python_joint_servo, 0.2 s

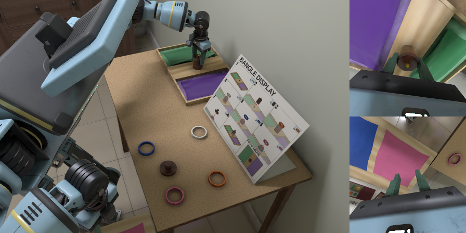R joints 140 75 -93 139 106 -97 80, 333 -302 219, 0 1 -100, 26 97 1, 40. L joints 111 86 -91 79 -89 81 -138, 414 653 75, -1 1 -100, -75 66 2, 51. Torso joints 373. Base. Camera 595 -605 1011, -16 66 -73, 97 24 1
right.servo_j([2.451, 1.315, -1.629, 2.430, 1.854, -1.685, 1.389])
right.gripper.move(0.040)
left.servo_j([1.938, 1.508, -1.597, 1.382, -1.558, 1.410, -2.415])
left.gripper.move(0.051)
torso.move(0.373)
base.move(0.000, 0.000, 0.000)

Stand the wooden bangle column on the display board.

right.servo_j([2.450, 1.312, -1.629, 2.429, 1.853, -1.685, 1.390])
left.servo_j([1.927, 1.503, -1.602, 1.374, -1.554, 1.395, -2.418])
left.gripper.move(0.042)
